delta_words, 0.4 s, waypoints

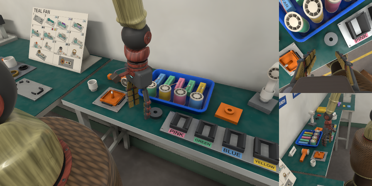R -17 470 509, 0 100 0, 55 0 -83, 76. Camera 515, -3 62 79, 100 4 0

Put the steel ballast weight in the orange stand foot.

R right 20 away 4 ccw 25
